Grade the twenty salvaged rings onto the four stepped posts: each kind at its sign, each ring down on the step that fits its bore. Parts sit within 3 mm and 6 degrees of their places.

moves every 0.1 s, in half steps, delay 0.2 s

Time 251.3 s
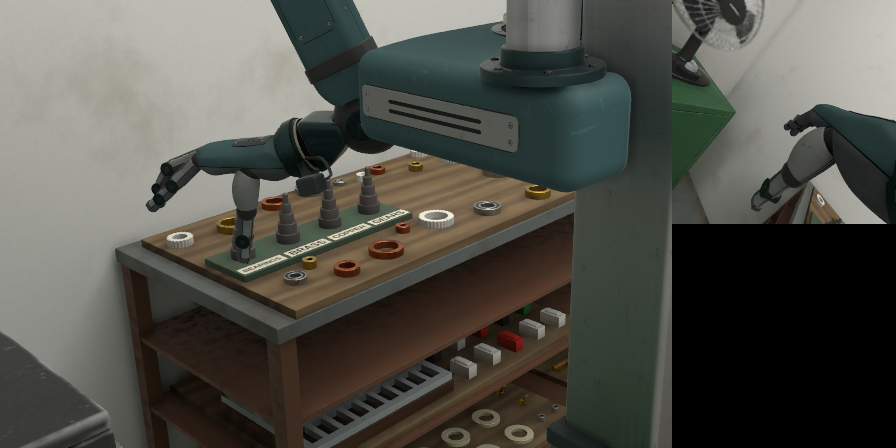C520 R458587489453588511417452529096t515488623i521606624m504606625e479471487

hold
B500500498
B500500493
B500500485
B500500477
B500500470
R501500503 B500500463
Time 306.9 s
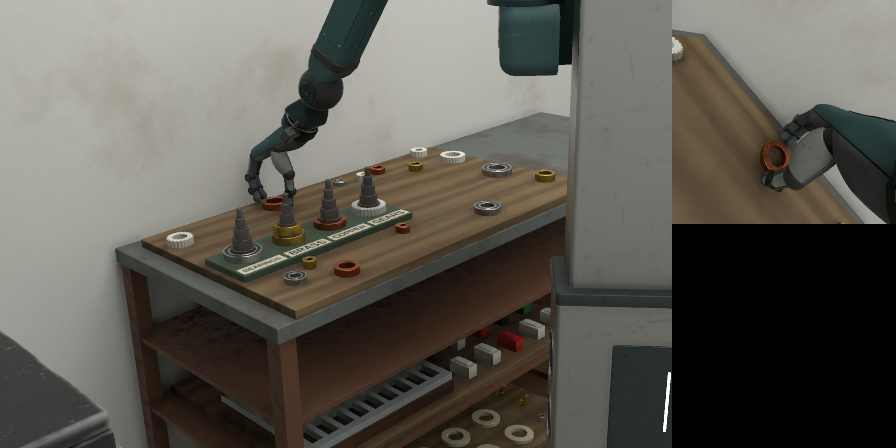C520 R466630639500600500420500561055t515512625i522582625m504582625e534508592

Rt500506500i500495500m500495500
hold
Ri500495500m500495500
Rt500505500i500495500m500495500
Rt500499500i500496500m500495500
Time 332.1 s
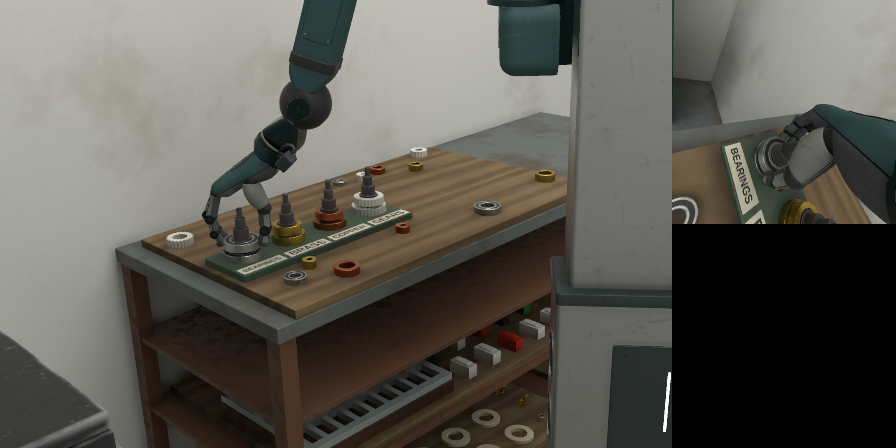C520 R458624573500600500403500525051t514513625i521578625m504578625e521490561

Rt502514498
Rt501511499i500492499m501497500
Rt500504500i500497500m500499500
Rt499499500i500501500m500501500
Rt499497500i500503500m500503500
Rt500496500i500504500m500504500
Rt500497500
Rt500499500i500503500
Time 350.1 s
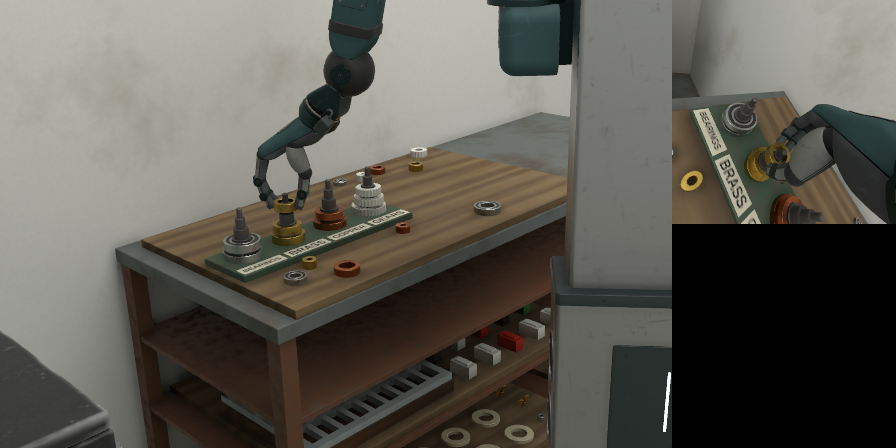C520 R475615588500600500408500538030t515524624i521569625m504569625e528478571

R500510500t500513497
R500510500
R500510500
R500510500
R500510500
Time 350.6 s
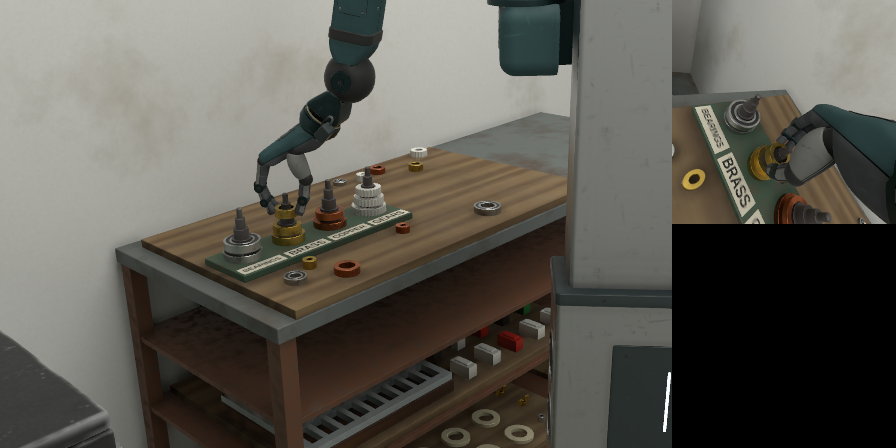C520 R475618588500600500408500538030t514524624i521569625m504569625e527481571

R502510501
R502508501
hold
R500500500
hold
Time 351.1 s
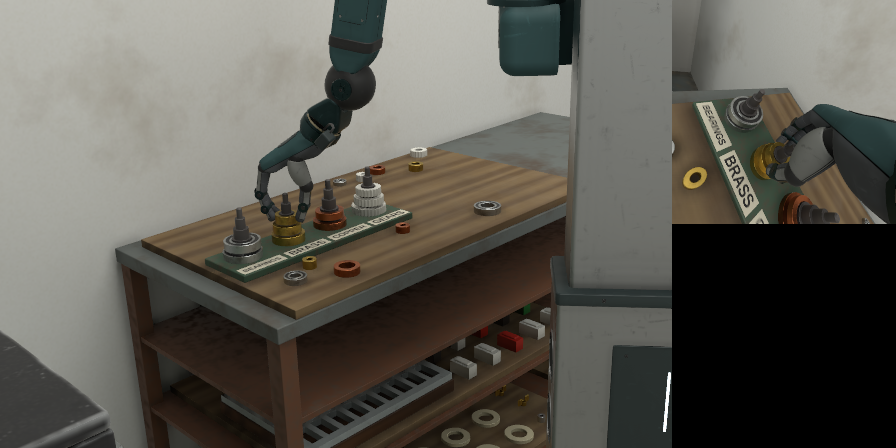C520 R475620588500600500408500538032t514523624i521570625m504569625e526483571

hold
Rt500507499i500496499m500497499
Rt500501500i500500501m500499500
Rt500498500i500502500m500502500
Rt500497500i500503500m500503500
Rm500503500
hold
Ri500501500m500502500
Rt501500500i500501500
R500494500t501496500i500505500m500505500
R500484500
R501464498t500492500i500508500m501508500
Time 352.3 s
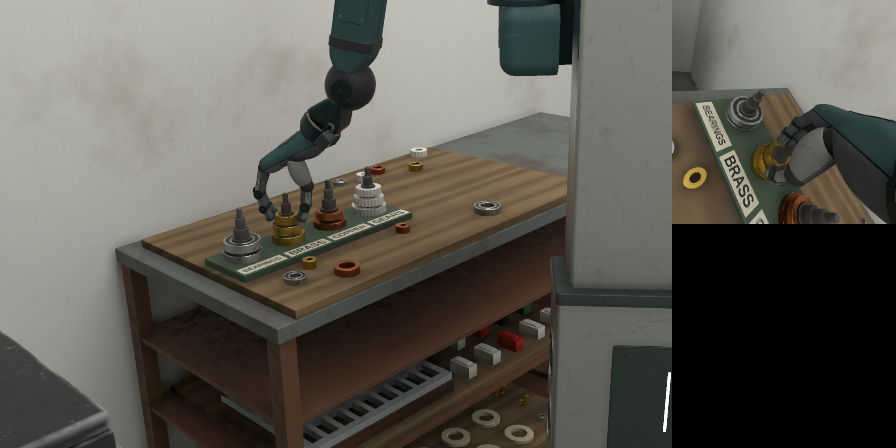C520 R475619588500600500408500538039t515520624i521574625m504574625e526482571

R503442499t500494500
R508434503
R517440506501502498500m500501500
R536458512500506500500
R562478523500510500500
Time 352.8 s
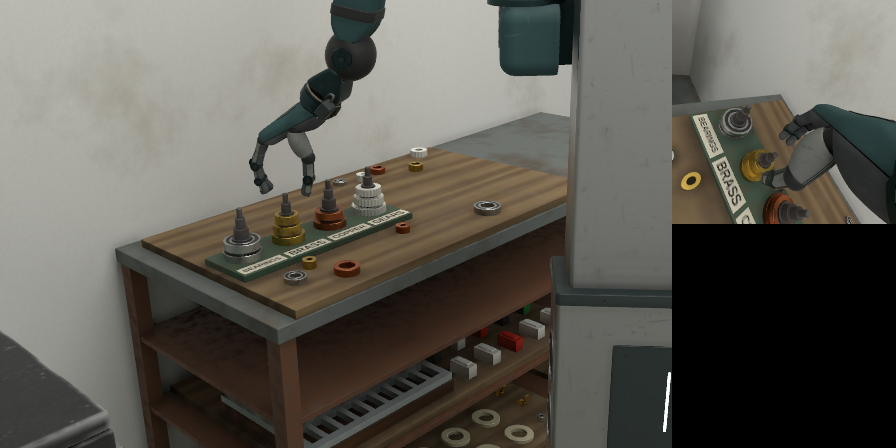C520 R476606589500600500408500539055t515512624i521582625m504582625e531470570

R584496531500514500500
R596510535498516499500
R600518536499518497500
R601520539501520498500
R603520540500522500500
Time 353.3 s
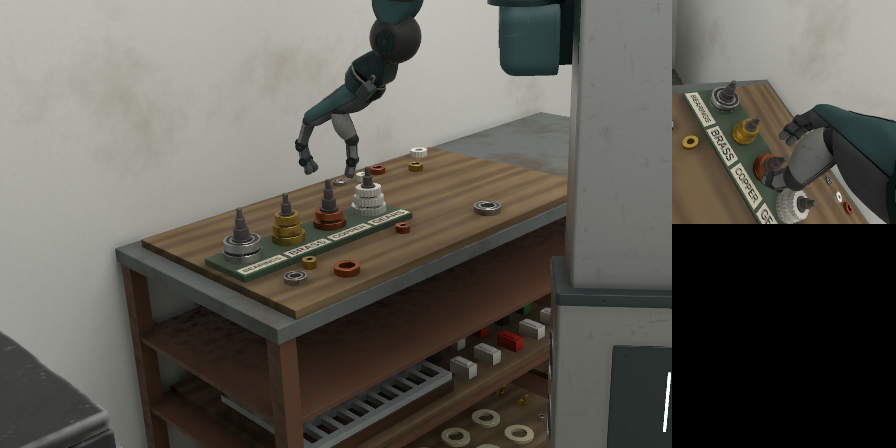C520 R498605596500600500414500551055t515512624i521582625m504582625e538465578

R603520540500524500500
R603520540500524500500
R603520540501524498500
R603520540501526498500
R603520540500528500500
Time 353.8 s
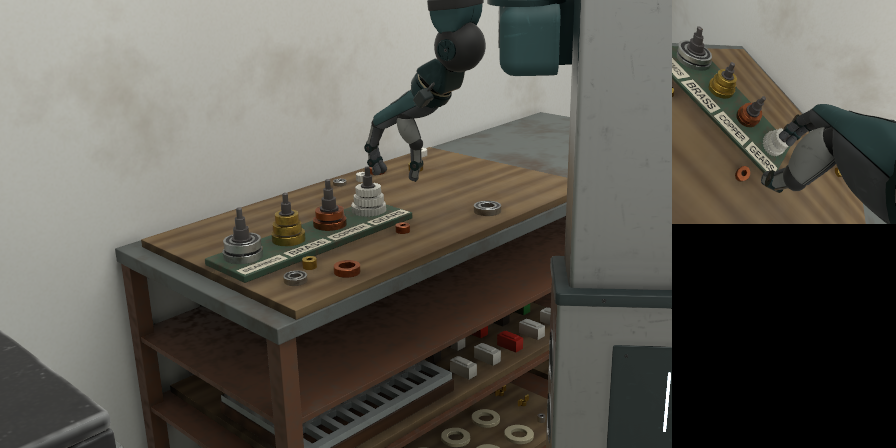C520 R525610606500600500427500568055t515512624i521582625m504582625e546469592

R605520538500530500500
R603522540500532500500
R596528535501530498500
R581536530501524498500
R558538522501516498500
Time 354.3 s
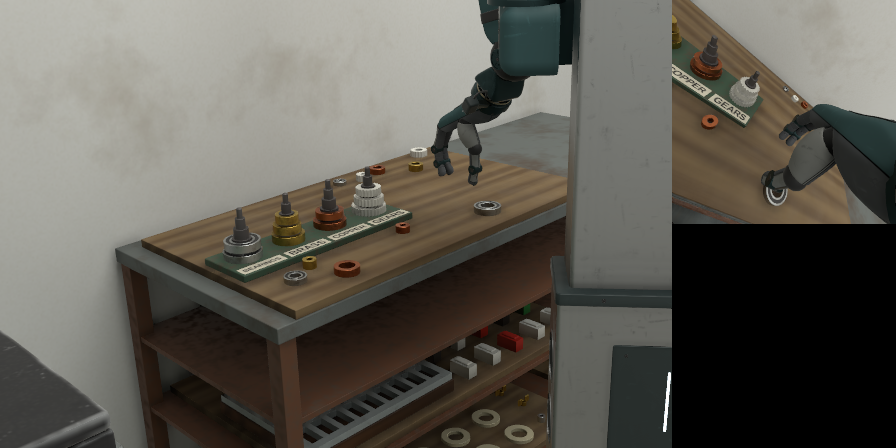C520 R551616616499600500449500586055t515512624i521582625m504582625e560477609

R531534513501510498500
R513522506
R506510502
hold
hold
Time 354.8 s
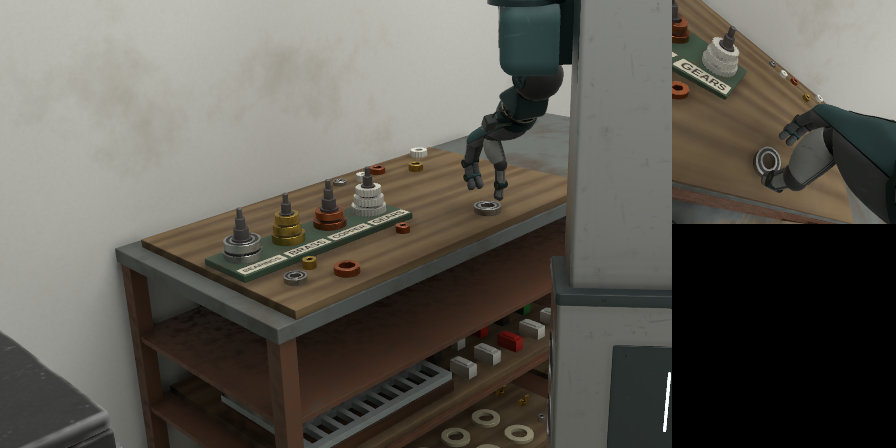C520 R559623619500600500456500590055t515512624i521582625m504582625e566485614

hold
R500512500
R500526500
R500530500
R500526500
R500518500
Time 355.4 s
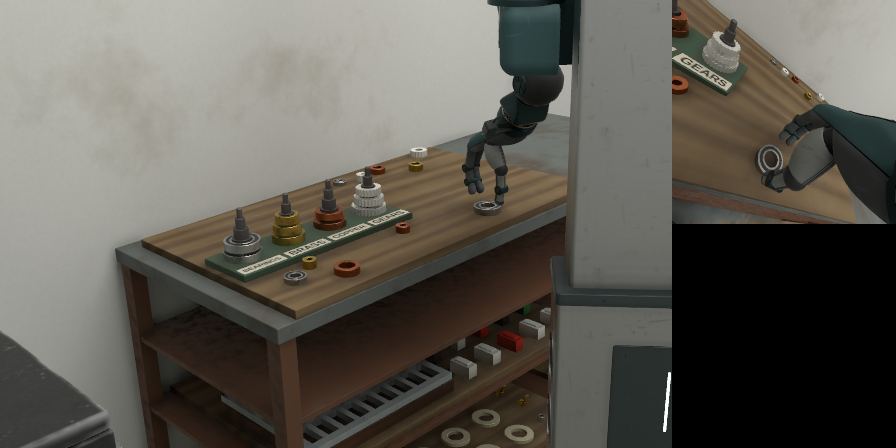C520 R559627619500600500456500590055t515512624i521582625m504582625e565490615

R501510498
R500504500
hold
hold
Rt500506500i500495500m500494500
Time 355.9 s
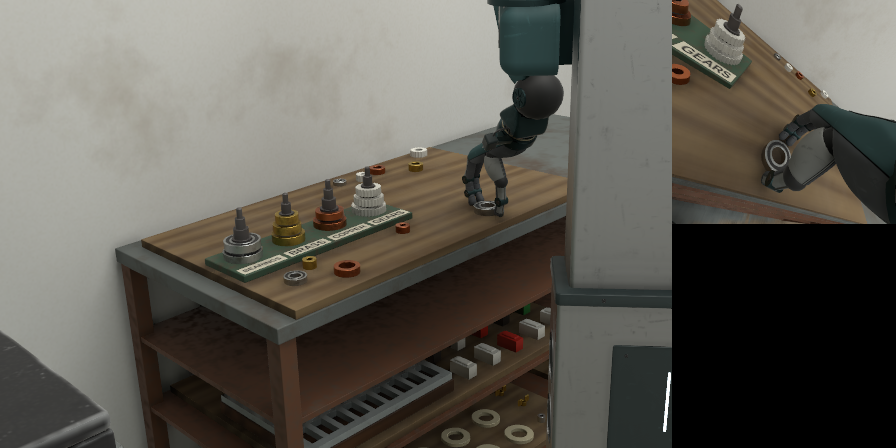C520 R559631619500600500456500590055t515512624i521582625m504582625e565493616

Rm500490500
Ri500495500m500495500
Rt500504500i500495500m500495500
Rt500499500i500495500
Rt500501500i500499500m500499500
Rt501507499i500497499m500498499
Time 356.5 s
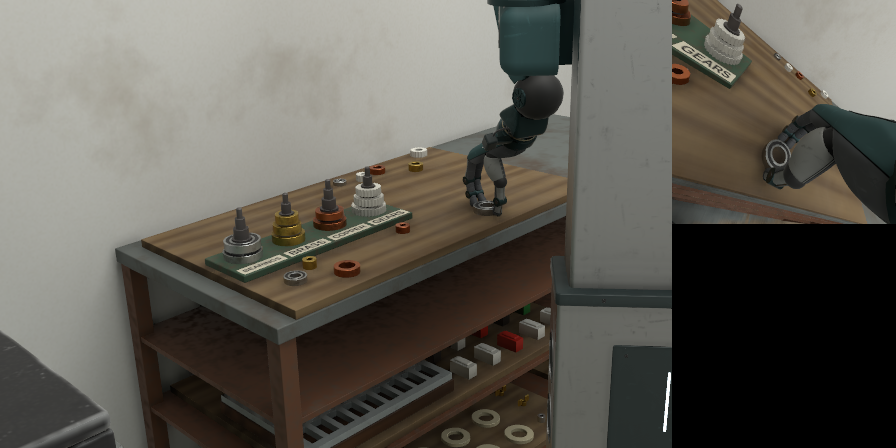C520 R559631619500600500456500590043t515517624i521575625m504574625e565493616

Rt501514498i500495499m500498499
R500498500i500494499m500497499
R498488499t501513498i499492499m500494499
R495476496500498500500i499491499
R480462491500492500500
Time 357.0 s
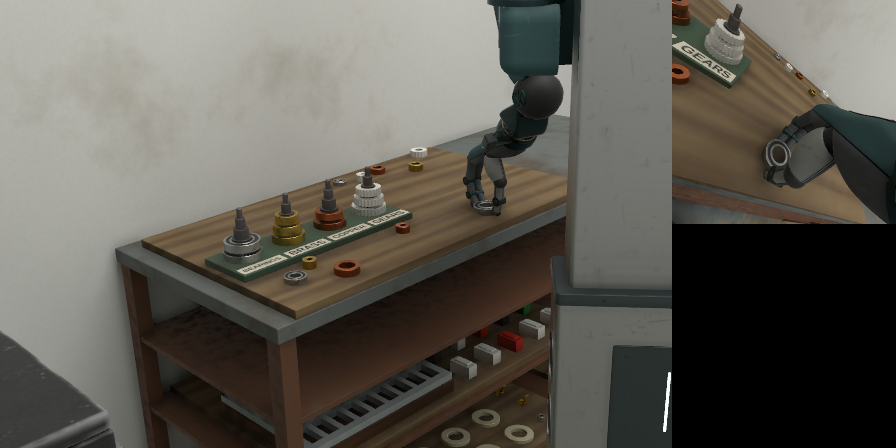C520 R559630619500600500456500590040t515519624i521575625m504574625e565492616

R460452482500486500500t500513498
R434454471500478500500
R414464460500472500500
R403472456500468500500
R401478455500468500500
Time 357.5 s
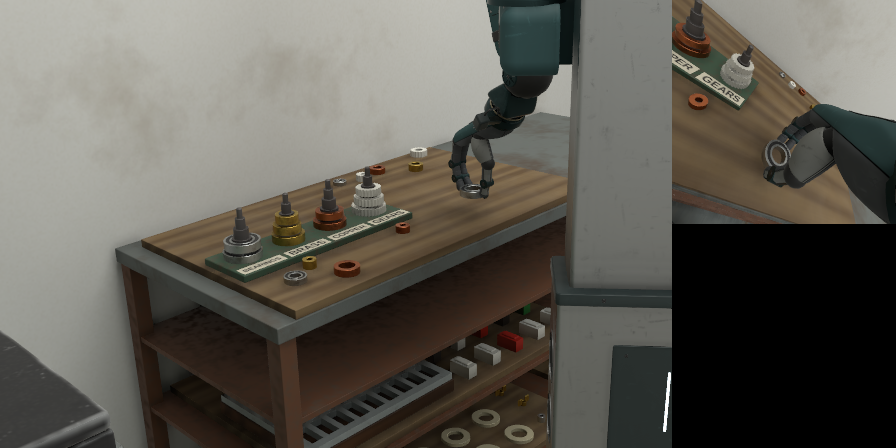C520 R548620614500600500444500583040t515519624i521574625m504573625e555480606

R399480455499470502500
R398478452499472502500
R398478452499472502500
R398478452500474500500
R400478453500476500500
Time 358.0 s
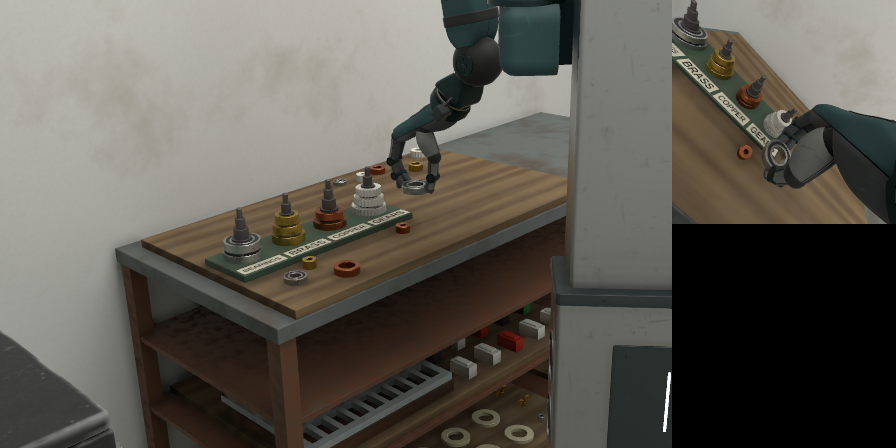C520 R522614603500600500423500564040t515519624i521574625m504573625e541472589

R400478453499476502500
R401480451499478502500
R402478452500480500500
R402478453500480500500
R402478453499482502500
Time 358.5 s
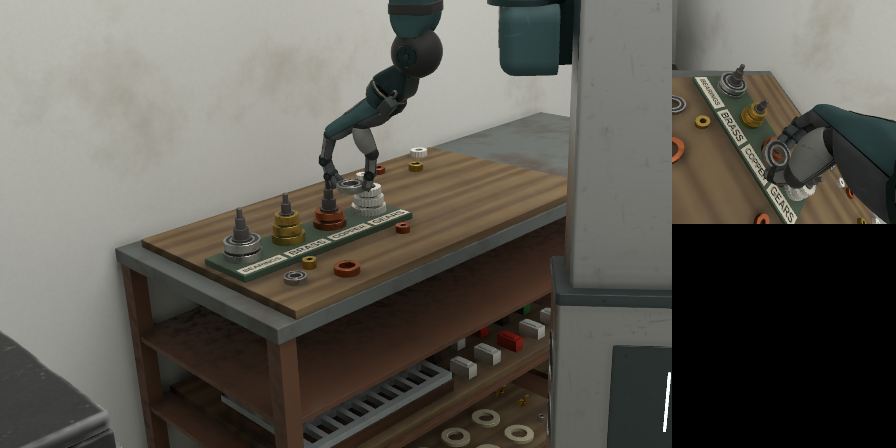C520 R496608591500600500411500545040t515519624i521574625m504573625e534468574

R402478453499484502500
R402478453500484500500
R409480456500486500500
R421486460499488502500
R443502470499492502500
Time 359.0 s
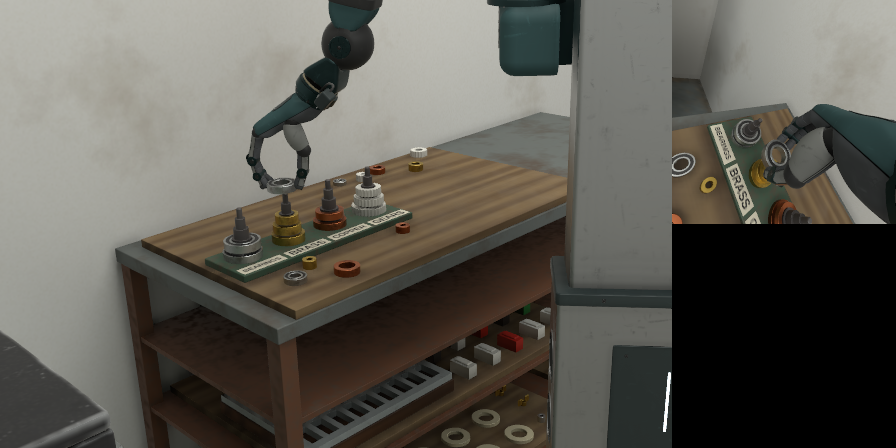C520 R469603579501600500405500530040t515519624i521574625m504573625e529469563

R464520481
R484542490500498500500
R495556496
R500550500
R500532500
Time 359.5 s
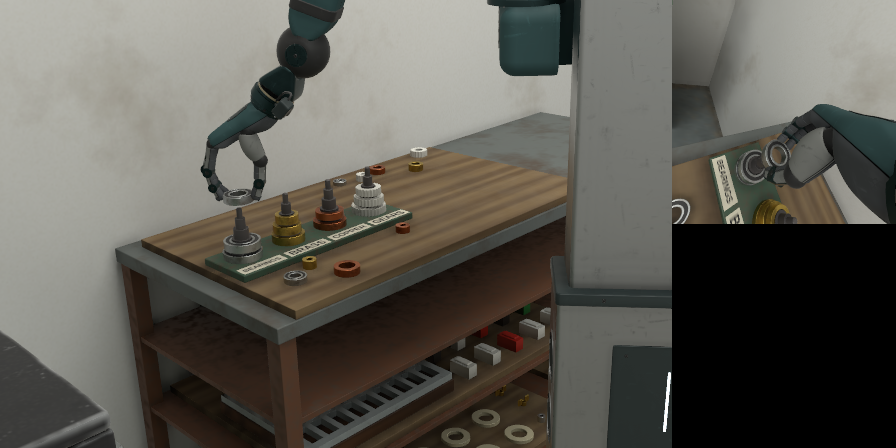C520 R458608574501600500403501525040t515519624i521574625m504573625e524478560

R502514501
hold
R500500500
hold
hold
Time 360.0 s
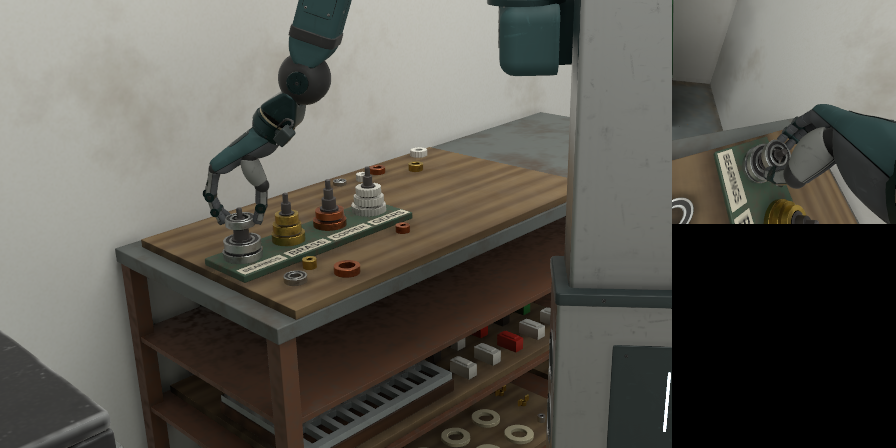C520 R458615574500600500403500525040t515519624i521574625m504573625e523482561

R502500501
R502504501
R500508500
R500508500t499513498
R503510499
R503510499
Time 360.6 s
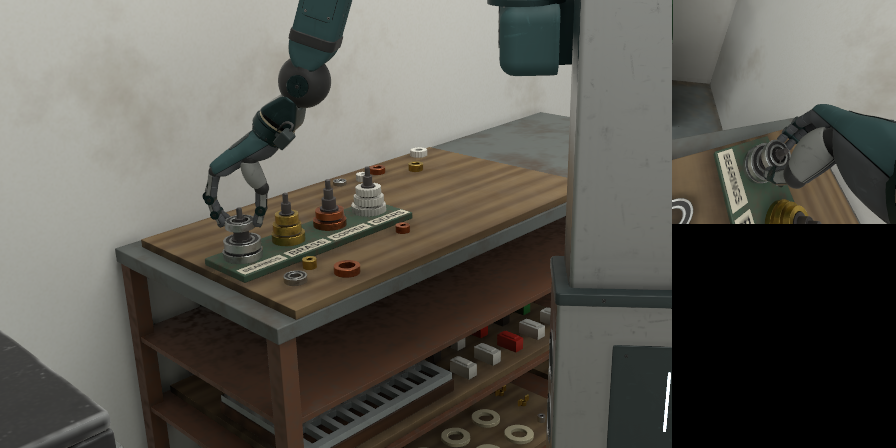C520 R458616574500600500403500525040t515519624i521574625m504573625e523483561

R500512500
R500510500
R500510500
R500510500
hold
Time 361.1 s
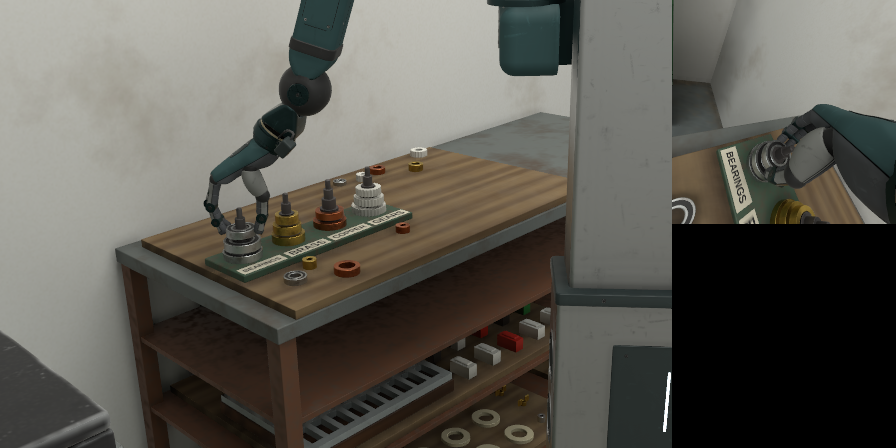C520 R458619573500600500403500525040t514518624i521574625m504573625e522486561

hold
R502502501t501510499i500494499m500496499
Rt500503500i500498500m500499500
R502502501500500500500t500499500i500501500m500501500
Rt500497500i500503500m500503500
Rt500496500i500504500m500504500
R500500500
Rt500499500i500502500m500503500
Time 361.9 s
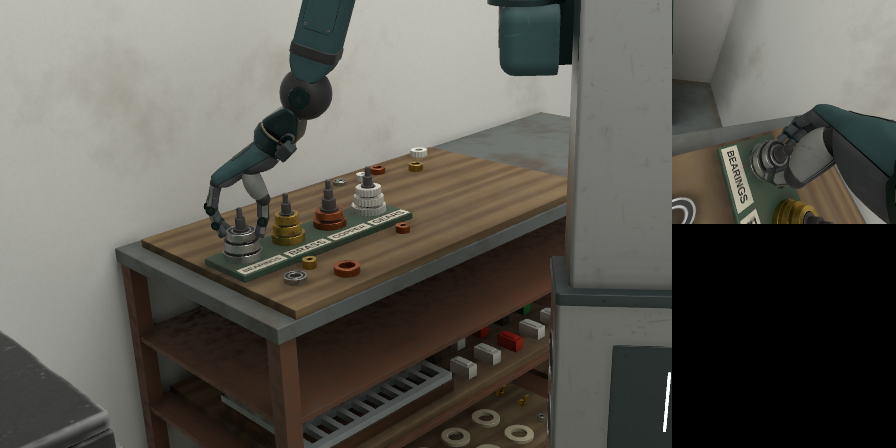C520 R458620574500600500403500525044t514516624i521576626m504575625e522487561

Rt501501500
R500496500t501497500i500504500m500505500
R500486500i500504500
R501472498t501502500i500499500m500499500
R505450498t501508499i500494499m500496499
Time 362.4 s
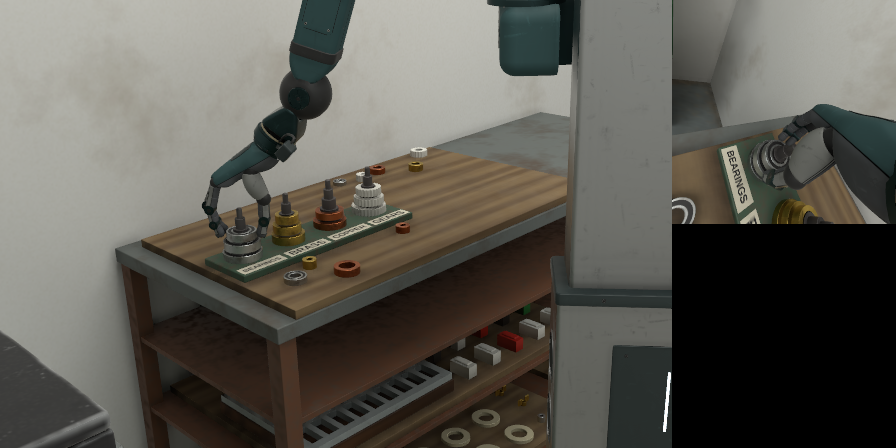C520 R458619574500600500403500525053t515512625i521581626m504581626e522486561

R509432493t500505500i500496500m500495500
R522436478500496500500t500504500i500498500m500498500
R538452464500494500500t500508499i500496500m500497500
R556480449500492500500t500502500i500498500m500499500
R566506438500490500500t500498500i500499500
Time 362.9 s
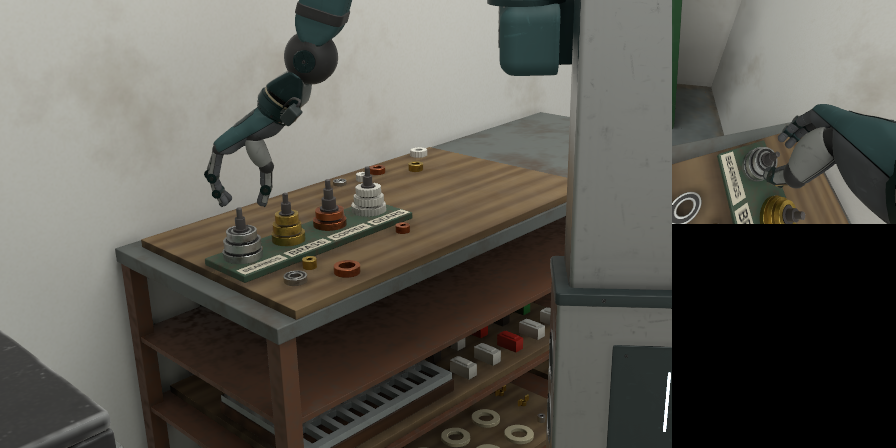C520 R463604569500600500403499523042t515520624i521576625m504577625e527471558

R563534441499490497500i500502500
R552556448499492497500
R536570464500494500500i500501500
R522574478500496500500
R510558489
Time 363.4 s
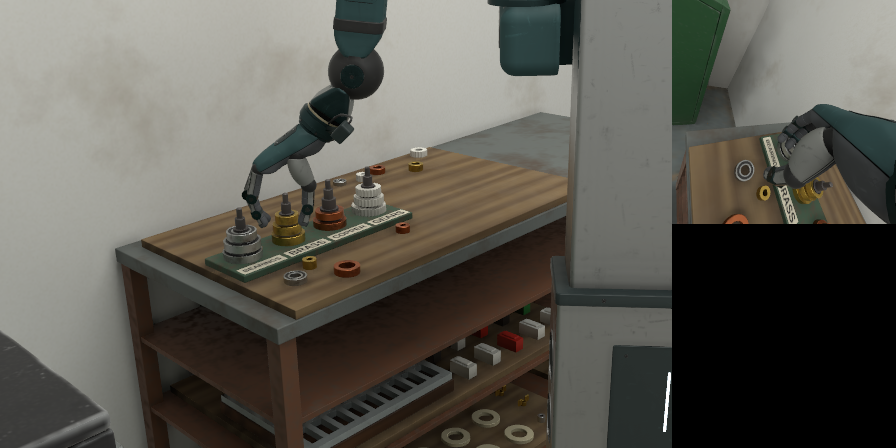C520 R478614556500600500401500515043t515518624i521576625m504576625e524475552

R504536495
R501516498
hold
hold
hold
